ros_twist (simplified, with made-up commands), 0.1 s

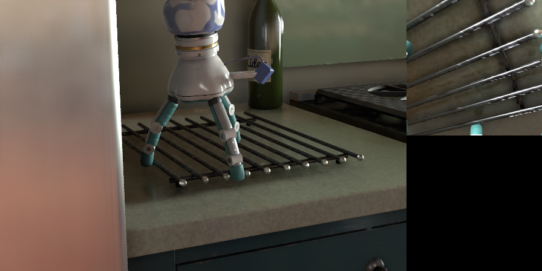R 817 -180 28, 4 -13 -99, -29 95 -13, 142, tips 0 -82 147, 74 44 145, -74 47 144. Camera 102 452 283, 73 -64 -23, -66 -75 -2

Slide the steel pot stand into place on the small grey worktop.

twist: {linear: {x: 0.018, y: -0.044, z: -0.003}, angular: {x: 0.00, y: 0.00, z: 0.00}}
gripper: {position: 0.139}
thumb: {thumb_x: 0.000, thumb_y: 0.000, thumb_z: 0.000}
index: {index_x: -0.014, index_y: -0.016, index_z: 0.006}
middle: {middle_x: 0.004, middle_y: -0.015, middle_z: 0.000}
